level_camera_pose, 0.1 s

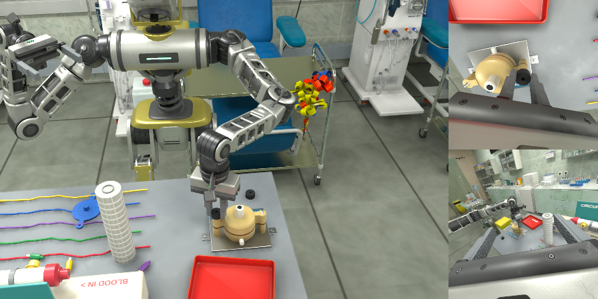R -422 468 955, 77 13 -63, -63 -1 -78, 110. L -33 772 746, 0 100 0, -95 0 32, 26. Camera 867, -1 61 79, 100 2 0
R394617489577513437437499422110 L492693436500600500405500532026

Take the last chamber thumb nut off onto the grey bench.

R394617489577513437437499423110 L492693437500600500401500484000
